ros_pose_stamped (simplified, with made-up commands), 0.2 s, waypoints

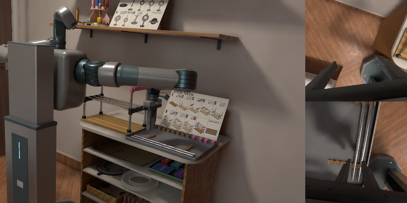R 399 -381 98, 0 0 -100, -100 5 0, 34. L 419 480 261, 0 0 -100, 39 -92 0, 128. Base. Camera -956 -1132 602, 85 47 -22, 50 -86 8
right_pose: {position: {x: 0.3986, y: -0.3808, z: 0.0981}, orientation: {x: 0.689, y: -0.725, z: 0.000, w: 0.001}}
right_gripper: {position: 0.0338}
left_pose: {position: {x: 0.4189, y: 0.4803, z: 0.2608}, orientation: {x: -0.980, y: -0.197, z: 0.001, w: 0.000}}
left_gripper: {position: 0.1280}
base: {forward: 0.0000, left: 0.0000, turn_left: 0.000}

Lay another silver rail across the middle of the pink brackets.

right_pose: {position: {x: 0.3987, y: -0.3877, z: 0.0957}, orientation: {x: 0.688, y: -0.726, z: -0.002, w: 0.001}}
left_pose: {position: {x: 0.4189, y: 0.4810, z: 0.2604}, orientation: {x: -0.981, y: -0.195, z: 0.001, w: 0.001}}
base: {forward: 0.0001, left: -0.0001, turn_left: 0.000}
